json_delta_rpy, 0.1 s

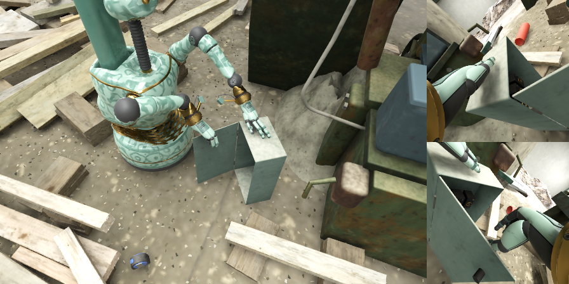R 380 -135 348, 12 8 -99, 90 -43 8, 16, tips 13 20 105, 13 59 105, 5 37 62. L 496 -8 343, 14 -8 -99, -86 49 -16, 26, tips 46 -87 62, 23 -120 81, 3 -131 83. Camera 618 -674 1131, -24 56 -80, 93 38 -1

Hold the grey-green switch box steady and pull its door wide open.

{"right": {"position": {"x": -9.4, "y": 12.4, "z": 0.0}, "rotation": {"roll": -1.1, "pitch": 1.4, "yaw": 3.1}, "grip": 0.20}, "left": {"grip": 0.28, "index": {"index_x": 0.0, "index_y": -1.4, "index_z": -0.6}, "middle": {"middle_x": 0.1, "middle_y": 1.2, "middle_z": 1.2}}}
